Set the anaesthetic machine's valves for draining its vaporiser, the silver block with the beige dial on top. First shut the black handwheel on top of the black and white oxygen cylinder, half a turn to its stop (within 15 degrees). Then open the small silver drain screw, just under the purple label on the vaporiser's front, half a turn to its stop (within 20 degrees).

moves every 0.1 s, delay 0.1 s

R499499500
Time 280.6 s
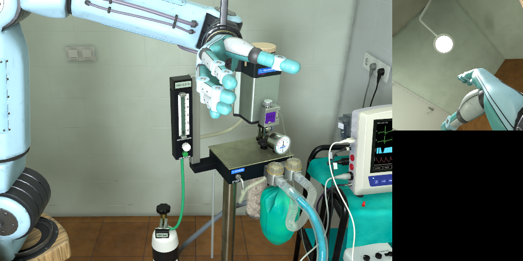C526 R512539364562510422421502438096t515488623i521606624m504606625r487607622l472604602e409519417

R501502502500498501500t500503501i500497501m500496500r500496500l500497501
R503508504499496502500t500507501i500493501m500493500r500493500l500495503
R508518509497491505500t500510501i500490501m500490500r500490500l500493504
R513530514495486508500t500511500i500490500m500489500r500490500l500494503
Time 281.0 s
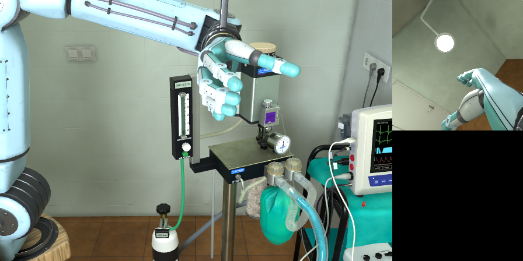C526 R513541365565510425424499435089t515495624i521598626m504599625r488599622l472600605e409519417

R517542520495479512500t500505500i500497500m500495500r500494500l501495502
R519551525494475515500t500510501i500495501m500497500r500494500l500495502
R519556528495472516500t500502500i500499500m500499500r500499500l500496502
R518557530495471516500t500503500i500497500m500496500r500497500
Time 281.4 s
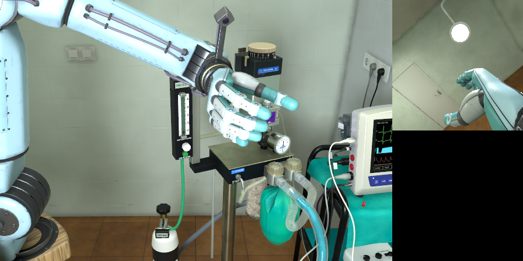C526 R521558374581518444446483417072t515505625i521591626m504593625r488592622l472593608e407519418

R515556530497470517500
R512554531497470517500t500505500m500498500
R509552531498470518500t501517499i500493500m500496500
R506550532499470518500t500499500i500499500m500499500
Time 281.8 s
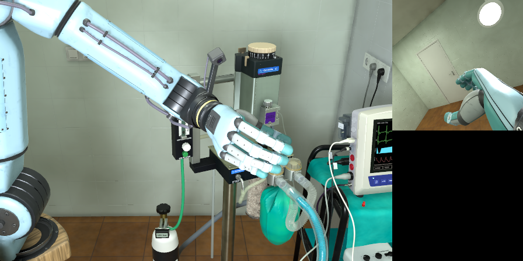C526 R527578386591534474483472405064t515510625i521589626m504589625r488590622l472591608e406519418

R502548533500470518500
R498546534500471518500
R494544535500471519500
R491542535500472520500
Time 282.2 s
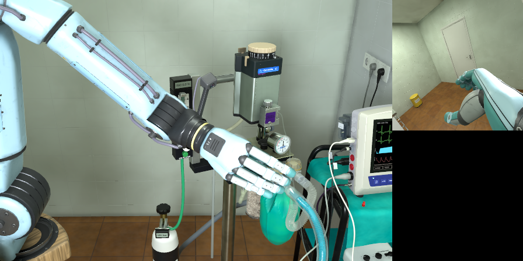C526 R528596399584553506523473407069t515505625i521589626m504589625r488590622l472591608e403518417

R487540536500472520500
R483538538500472521500
R479536539499473521500
R477535540498473521500
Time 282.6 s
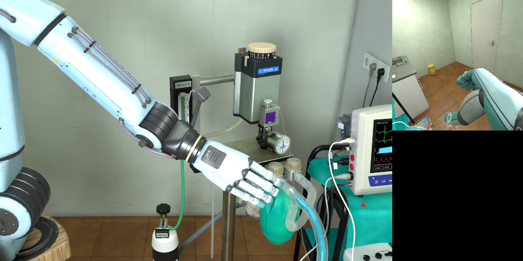C526 R522611413562572531559484421069t515505625i521589626m504589625r488590622l472591608e400518417

R474534541496473521500
R472534542495474522500
R469535544493474522500
R467536546492474521500
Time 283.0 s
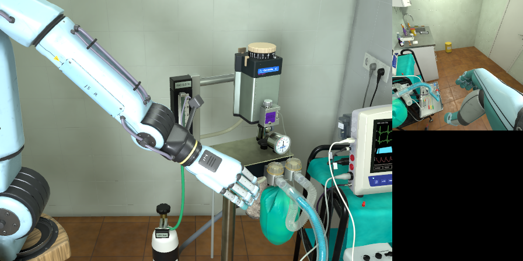C526 R512624429529586542583499444069t515505625i521589626m504589625r488590622l472591608e401518417

R465538548490473519500
R463539550489473517500
R462540552487473515500
R460541553487473513500
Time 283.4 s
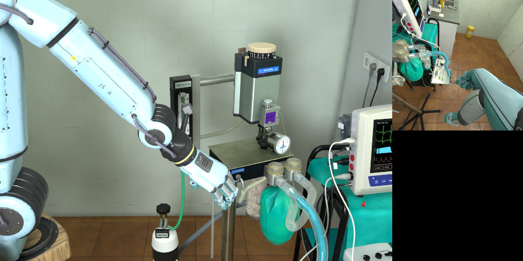C526 R499638445497594535595513472069t515505625i521589626m504589625r488590622l472591608e408519419

R457542555486472511500e527506523
R455543555486471510500
R454541552487472508500
R453541552488472506500
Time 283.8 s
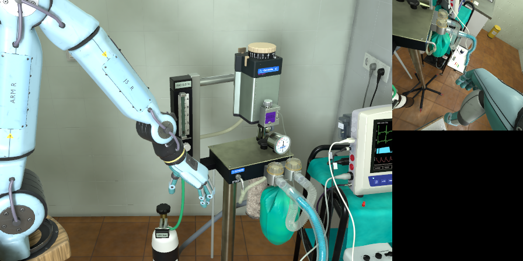C526 R483653464476596514597524502069t515505625i521589626m504589625r488590622l472591608e417521429

R452541551489472504500
R452541551491471502500
R452540550493470500500
R453539550495470498500
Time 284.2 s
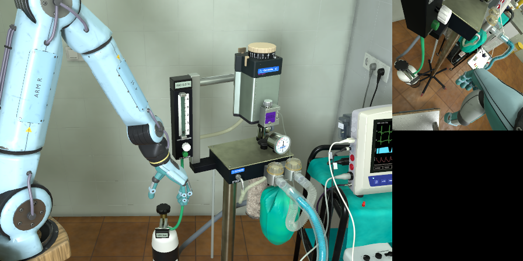C526 R467668481471596493590529532069t515505625i521589626m504589625r488590622l472591608e420527449

R456539550498469496500
R459539552500468495500
R465539553503468493500
R472538553506468492500
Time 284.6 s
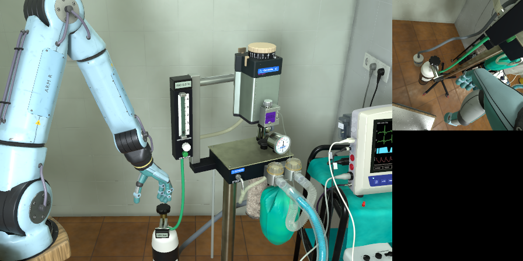C526 R453682499482597482573526564069t515505625i521589626m504589625r488590622l472591608e411537475

R483537551509469490500
R496537551511470489500
R509536548513473488500
R522533542514478488500e501559548
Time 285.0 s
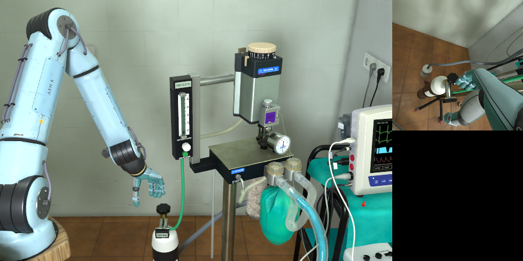C526 R451696518500599489547510588069t515505625i521589626m504589625r488590622l472591608e403555497

R526527532514484490500e507552538
R524518521511489493500e510540526
R516510512507494496500e509525515
R509504505e506512507
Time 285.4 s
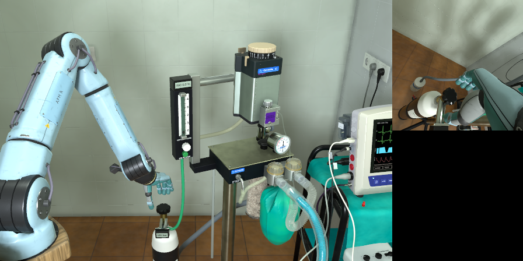C526 R460704528510599503532494595069t515505625i521589626m504589625r488590622l472591608e405570507

Re503504502
R501500499
hold
hold
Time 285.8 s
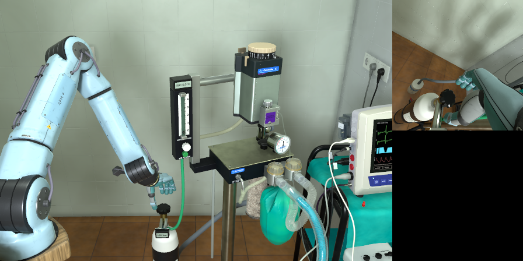C526 R461704528511599504531493595069t515505625i521589626m504589625r488590622l472591608e406571508

hold
hold
R500498499
hold
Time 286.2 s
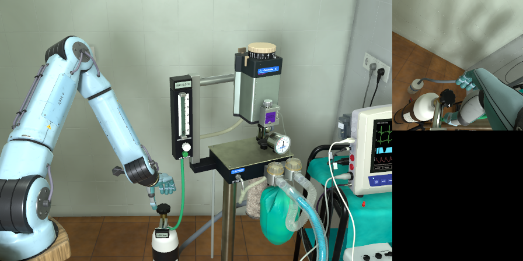C526 R461704528511599504531493595069t515505625i521589626m504589625r488590622l472591608e406571508

hold
hold
R501502501500500502500
R503506504499500504500
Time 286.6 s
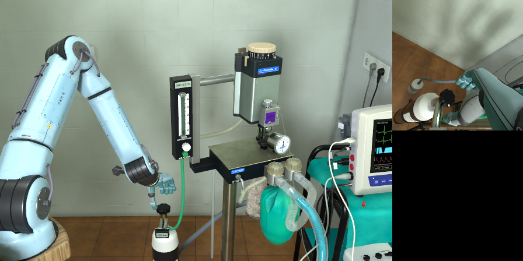C526 R461704528510599504532493595069t515505625i521589626m504589625r488590622l472591608e406571508

R506513506497500507500
R507519507497500508500
R507522506497500507500
R504522504
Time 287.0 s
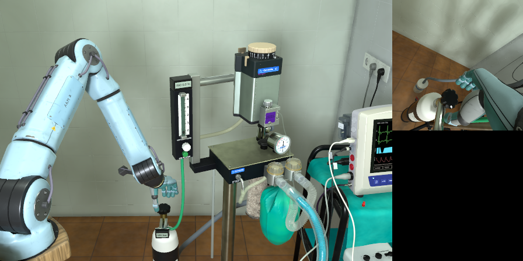C526 R463710530502600501532499595069t515505625i521589626m504589625r488590622l472591608e415574508

R502518502499500502500
R500514501t500501500m500498500r500498500l500498501
Rt500504500i500497500m500495500r500495500l500495501
R500503499
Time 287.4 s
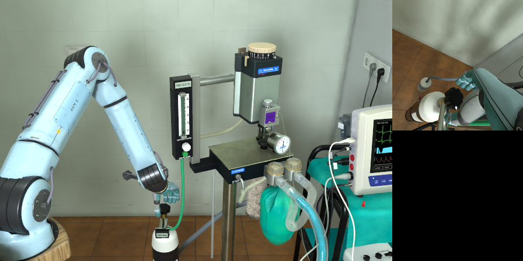C526 R463716531500600500532500595067t515506625i521589626m504587625r488588622l472589609e417579510

Rt500504500i500497500m500495500r500495500l500496500
Rt500504500i500497500m500495500r500495500l500496500
Ri500497500m500495500r500495500l500496500
Rt500504500i500497500m500495500r500495500l500496500
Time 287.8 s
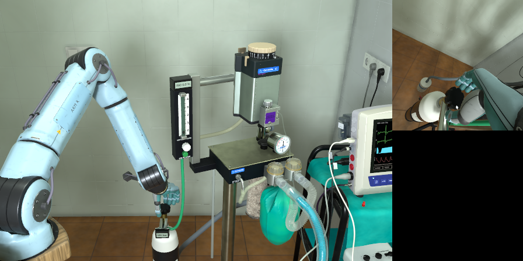C526 R463716531500600500532500595057t515511625i521585626m504580625r488581622l472583610e417579510

Rt500504500i500496500m500495500r500495500l500496500
Rt500504500i500496500m500495500r500495500l500497500
Rt500504500i500496500m499500500r500495500l500496500
Rt500504500i500495500r500495500l500496500
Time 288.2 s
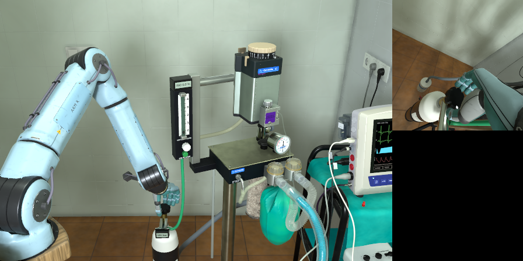C526 R463716531500600500532500595049t515514625i521580626m504577626r488575622l472578610e417579510

Rt500499500i500495500r500495500
Rt500500499i500499500m501499500r500498500l500498500
Rt501514498i500493499m501495499
Rt502528494i500486497m501492498r500501500
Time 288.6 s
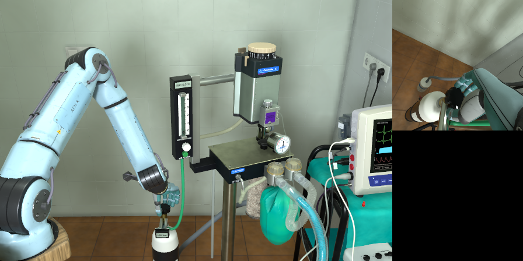C526 R463716531500600500532500595047t515516624i521578626m504577626r488571622l472575610e417579510

Rt503536490i499481496m500489497
Ri499481496
R499499500500503500500t503535489i499479495m500488497r500499500l500498500
R499499500500507500500
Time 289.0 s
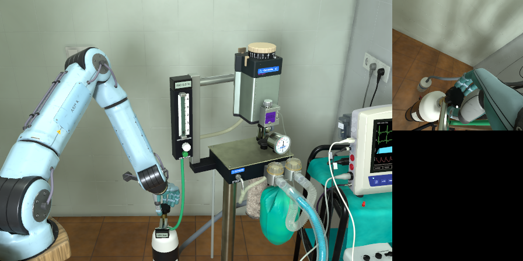C526 R463716531500600500533500595044t515518624i521577625m504577625r488572622l472574610e417579510

R500499500500515500500
R500499500500522500500
R500499500500530500500e470501506
R501499500500536500500t510535490m500487497
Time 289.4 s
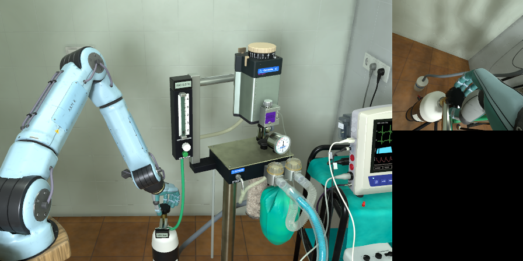C526 R463716531500600500553500585044t510518624i522576625m504577625r488571622l472573610e411579511

R501499499500539499500
R501499499500540499500t512536489i498481496
R501499499500540499500
R501499499500540500500
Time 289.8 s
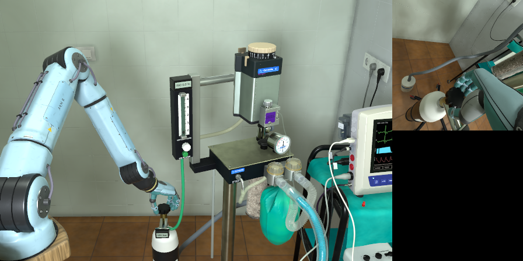C526 R463716531500600500585500552044t512518624i522577625m504577625r488571622l472573610e397580513

R501499499500540500500
R501499498499540499500
R501499498499540499500
R501499498500541499500t510536489
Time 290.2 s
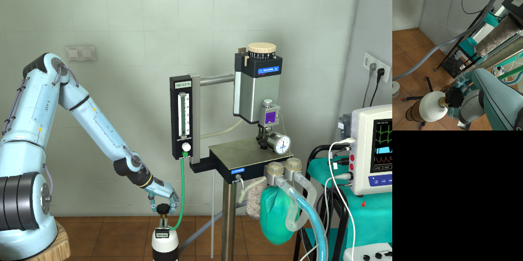C526 R463716531500600500600500508044t513517624i522577625m504577625r488571622l472573610e381588516

R501499498500541499500e457541504
R501499498500540499500
R501499498499540499500
R501499498499540500500
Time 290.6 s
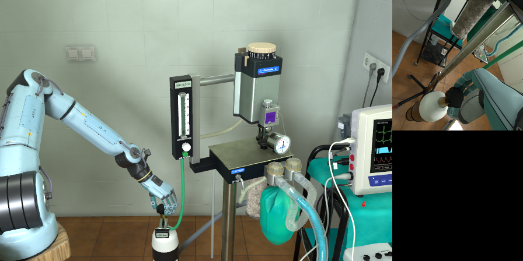C526 R463716532500600501592500461044t514517624i522577625m504577625r488571622l472573610e369601517

R501499498499540500500
R501499498499540500500t510536489i498480496
R501499498499540500500
R501499498499540500500
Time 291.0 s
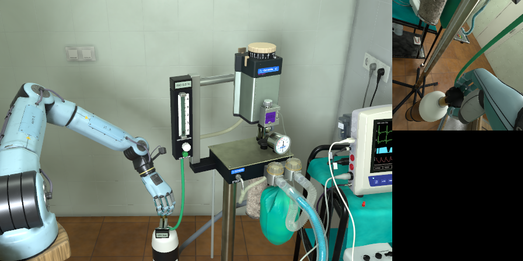C526 R463716532500600500564500423044t515518624i521577626m504577625r488571622l472573610e371610520

R501499498499540500500
R501499497499540500500
R501499497500540500500e535513507
R501499497500540500500
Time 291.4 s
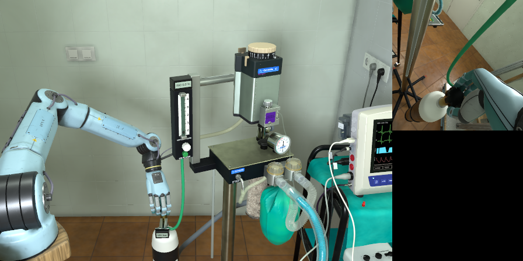C526 R463716532500600500522500402044t515517624i521577626m504577625r488571622l472573610e381615522

R501499498500540500500
R501499498500539501500
R501499497500536501500
R501499497500532501500
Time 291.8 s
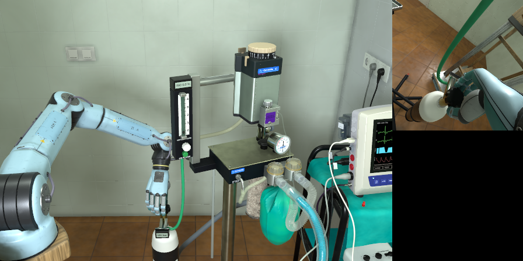C526 R463716531500600500476500403044t515517624i521577626m504576625r488571622l472573610e393617523

R500499498500524500500e521504501
R500499498500516500500t507528493i499485497m500491498
R500499498500506500500t503510498i499495499m500497499
R499499498500499501500t502500500i499500500m500499500
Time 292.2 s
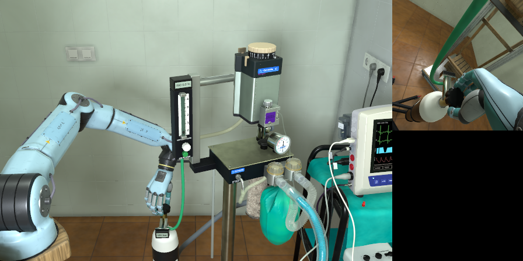C526 R464716531500600500456500410045t513517624i522577626m504577626r488571622l472573610e398618523

R499499498500493501500t502499500i499501500m499500500r500501500l500501500
R499499499500491500500i500501500m500501500r500502500l500502500
R500499499500493500500t501500500i500502500
Rt500499500i500503500m500503500r500504500l500504500
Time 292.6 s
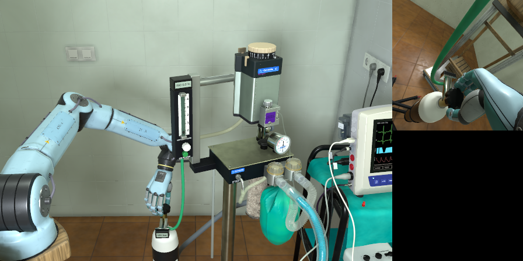C526 R463716531500600500464500407049t515514624i521578626m504578626r488573622l472575610e396617523

R500498499t500494500i500506500m500506500r500508500l500509500
R500497499t500491500i500508500m500509500r500512500l500511500
R500493499500498500500t500491500i500510500m500510500r500513500l500511499
R500488499500496500500t500495500r500510500l500507499
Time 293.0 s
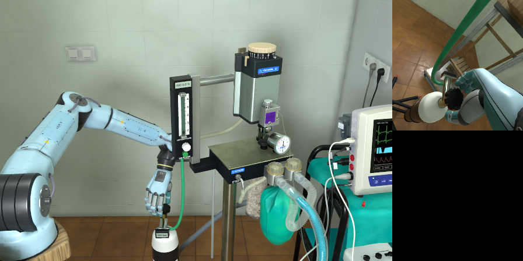C526 R464715531500600500465500406066t515506624i521587626m504587626r488585622l472587609e396617523

R500482499500489499500i500503500m500503500r500505500
R500478499500482499500i500499500m500500499l500502500
R499479499500477500500l500501500
R499482500500476500500m500499500
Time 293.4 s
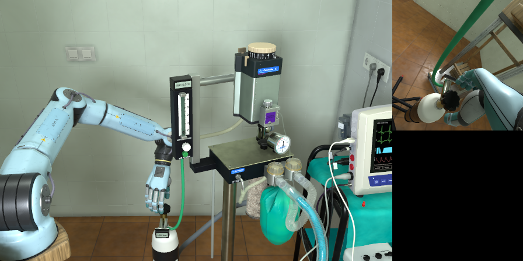C526 R464709531500600500483500401071t515504624i521589626m504590625r488590622l472591609e390612522

R500487500500479500500
R500492499500485500500t500501500
R500495499500491500500
hold
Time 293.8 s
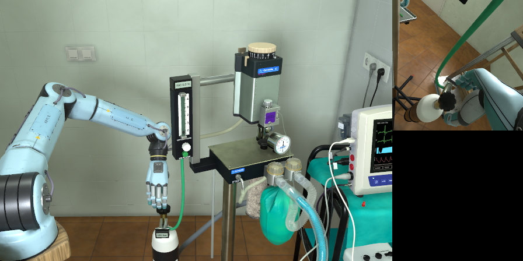C526 R464706531500600500503500400070t515504624i521589626m504589625r488590622l472591609e385609521

hold
hold
hold
Rt500498500i499502500m500495499r500499500
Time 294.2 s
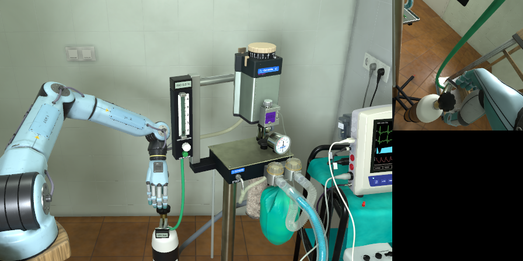C526 R464705531500600500505500400070t515504624i521589626m504589625r488590622l472591609e385609521

Rt500493500i497508500m500478490r500484496l501493502
Rt500488500i496513499m501463473r501459479l505467498
Rt500486499i495512498m502463460r502454455l508449477
Ri497508498m502478462r502471452l505459456
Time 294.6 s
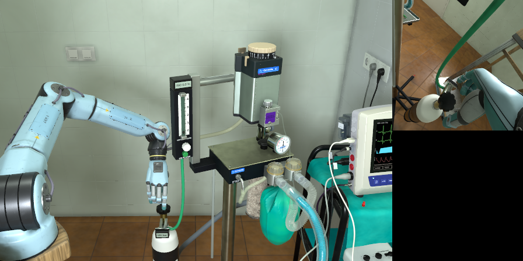C526 R464705531500600500505500400069t515492624i517602625m505551598r489548599l477555605e385609521

Rm501492477r501492468l502484455
Rl500499476
Rt500499500m500500497
Rt500505501i500498500r500500498l500501497
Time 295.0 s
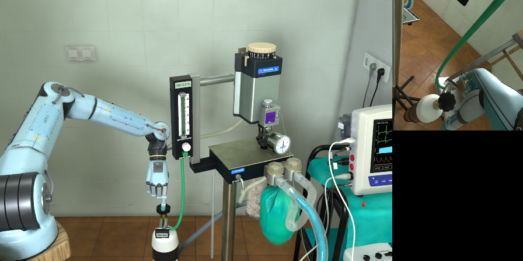C526 R464705531500600500505500400072t515488623i515606624m506543575r490540567l479538562e385609521

R498498497501498498500t500509501i500495501e490501499
R497496493502496496500t500512501i499493501
R494492487505491492500t500511500i499491501
R493488481507487489500i500490501
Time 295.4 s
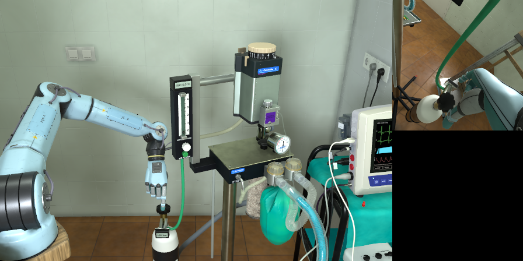C526 R463705529504600502509502400056t515500626i515598625m506544575r490540566l478539560e379608521

R490484474509483485500t500503499i500489496
R490481469510480483500t500501497i500489490
R491478465511480482500t500504494i500490486
R494475463512481483500t500509487i501491487
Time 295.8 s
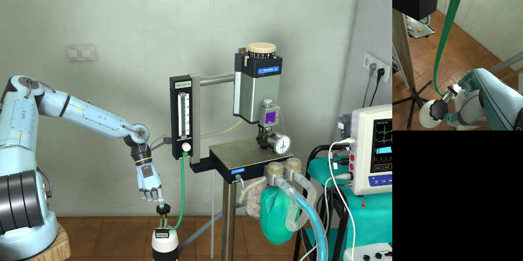C526 R460699520520596517532510406042t515506623i515582615m506544575r490540566l478539560e359599514

R499473460513484485500t501510484i502491492
R505472457513488487500t501509488i502491497
R513469453514493490500t501509494i501491499
R521467451514498493500t501510498i501495500
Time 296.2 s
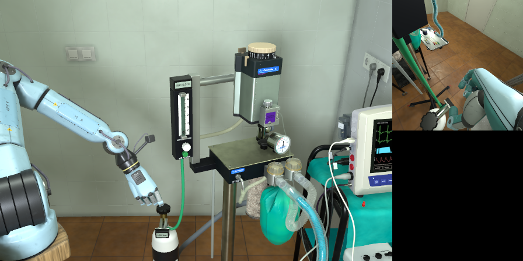C526 R462689507531588536549517415024t516518607i517570608m506544575r490540566l478539560e356580506

R529466453514501497500t501511499i500495500
R534468458513503501500t501509500i501495500
R538470466512502503500t500501500i500499499m500500499e609420444
R541471473511500504500t500500499i501493498m500500498r500500499l501500498e601436436
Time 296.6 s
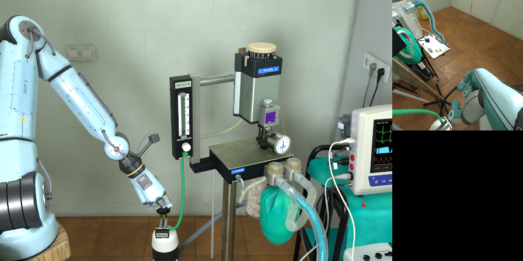C526 R473678492533581549547531417011t517529607i518565608m506544574r490540566l478539560e389549492

R543471479511497504500t500496500i500498500m501500500r501500500l501500500e587450432
R544471483510493503500t500501500i500499501m500500501r500500501e572462433
R544471487509491502500t500502500i500499500m500500501r500500501e559470434
R544471491507489501500t500509497i501493497m500500498r500500498l500500498e548477437
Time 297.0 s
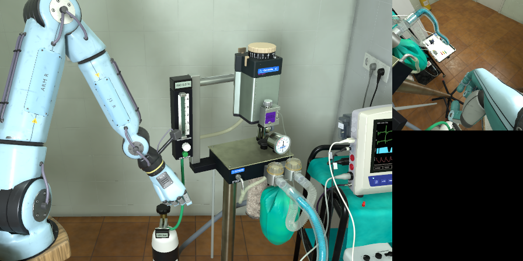C526 R487668486526576560551542425010t517528606i518563608m506543574r490540566l479539560e416534468

R544470494506488499500t500501500i500501500m500501500r500499500l500499500e539483441
R543469496505487498500t500500501m500500501r500500501e532487446
R543468499504486497500r500500501l500500501
R545466503503485496500
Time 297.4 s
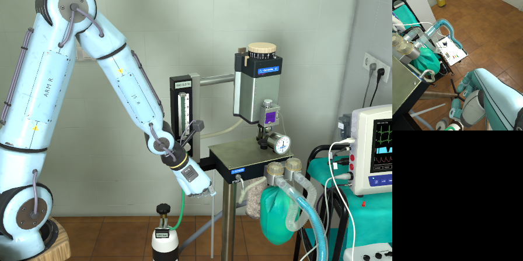C526 R502658485517571568562546436008t517530607i518564608m506543574r490540566l479539560e428529449

R547465506502484496500
R550463513501483496500
R553461520500481497500
R555462529499478500500
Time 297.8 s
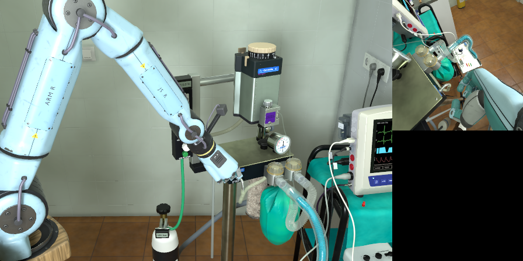C526 R519646489505570571576543451009t517530607i518564608m506543575r490540566l478539560e437529435

R555463536498475504500
R551467540498474507500
R545470541499474510500
R539475539500475512500
